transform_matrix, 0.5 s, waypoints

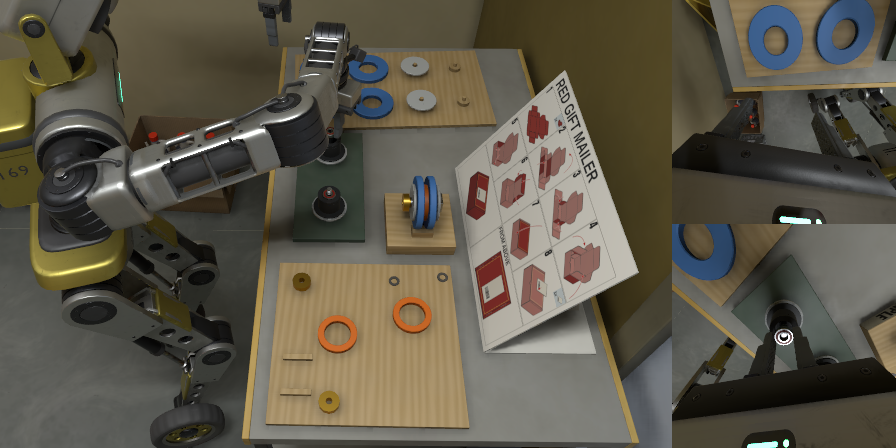R 471 25 97, 0 0 -100, 73 -68 0, 25. L 441 323 141, 0 0 -100, -54 -84 0, 83. Base. Camera 234 -788 909, 17 57 -80, 96 -29 0
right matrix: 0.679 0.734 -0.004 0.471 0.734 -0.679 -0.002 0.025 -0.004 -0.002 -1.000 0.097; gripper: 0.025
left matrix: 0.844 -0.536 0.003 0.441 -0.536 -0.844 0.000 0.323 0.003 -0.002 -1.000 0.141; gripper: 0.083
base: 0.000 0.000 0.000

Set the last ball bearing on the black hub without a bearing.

right matrix: 0.551 0.834 0.001 0.470 0.834 -0.551 0.000 0.024 0.001 0.001 -1.000 0.090; gripper: 0.035
